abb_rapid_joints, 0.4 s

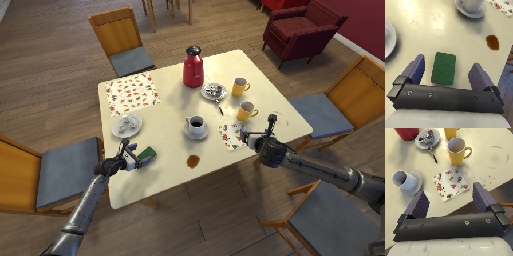R joints 3 62 -30 126 1 -70 -102, 448 -397 967, 73 -30 -61, -38 -93 0, 94. L joints 32 24 -46 71 -98 40 -56, 596 103 838, 38 -72 -57, -89 -47 0, 94. Torso joints 438. Base. Head -21 59. Camera 224 -24 1572, 49 -19 -85, -36 -93 0
T_ROB_R: MoveAbsJ [2.7,62.4,-30.3,126.1,1.1,-70.4,-101.6], vmax, fine, tool0;
T_ROB_R: g_MoveTo 94.0;
T_ROB_L: MoveAbsJ [31.7,24.2,-45.9,70.9,-97.7,40.4,-56.2], vmax, fine, tool0;
T_ROB_L: g_MoveTo 94.0;
Set_torso [437.9];
Set_base [0.0,0.0,0.0];
Set_head [-20.9,58.6];

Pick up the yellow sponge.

T_ROB_R: MoveAbsJ [2.7,62.5,-30.3,126.1,1.1,-70.4,-101.5], vmax, fine, tool0;
T_ROB_L: MoveAbsJ [31.6,23.2,-45.7,69.2,-97.0,39.8,-58.2], vmax, fine, tool0;
T_ROB_L: g_MoveTo 82.0;
